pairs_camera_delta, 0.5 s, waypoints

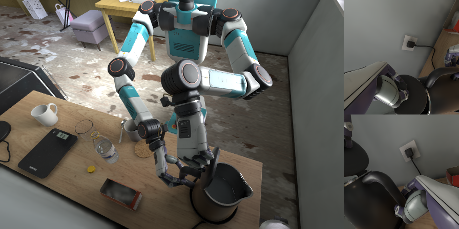R 40 224 583, 86 51 8, -38 73 -56, 16, tips 15 34 121, 21 64 122, 4 66 122, -13 65 119, -27 65 108. L 82 122 421, 59 65 48, 38 -74 55, 0, tips 16 -35 122, 16 -66 123, 7 -32 70, -8 -28 65, -16 -31 57. Camera 1501, -4 -62 -78

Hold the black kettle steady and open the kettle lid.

R: position x=+1 y=-1 z=+0 rotation rx=-0.1 ry=+0.0 rz=-0.1 grip=+12 thumb thumb_x=+0 thumb_y=-9 thumb_z=+0 index index_x=+0 index_y=+8 index_z=+0 middle middle_x=+0 middle_y=+7 middle_z=+0 ring ring_x=+0 ring_y=+7 ring_z=+0 little little_x=+0 little_y=+8 little_z=+0 | L: position x=+0 y=-2 z=-1 rotation rx=+0.1 ry=-0.1 rz=+0.1 grip=+9 thumb thumb_x=-1 thumb_y=+10 thumb_z=-1 index index_x=-1 index_y=-9 index_z=+0 middle middle_x=+0 middle_y=-1 middle_z=+4 ring ring_x=+0 ring_y=+0 ring_z=+3 little little_x=+0 little_y=+1 little_z=+3
